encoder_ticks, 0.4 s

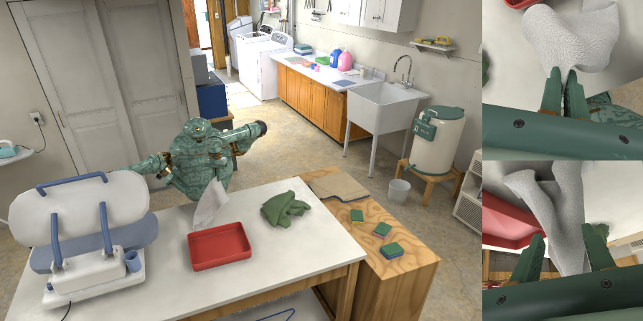R joints 113 64 -66 137 -95 83 -12, 400 -135 202, 25 57 -78, -91 41 1, 45. L joints 149 20 -102 96 158 -102 71, 467 39 260, 14 -8 -99, -54 -84 -1, 5. Torso joints 211. Base. Camera 1820 -99 1162, -84 17 -51, 25 97 -8
3331,2780,1292,3603,967,2995,1913,45,3741,2277,893,3135,3842,883,2854,5,211,0,0,2048

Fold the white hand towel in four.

3360,2720,1311,3646,872,2950,2151,45,3765,2288,899,3100,3863,805,3054,4,212,0,0,2048
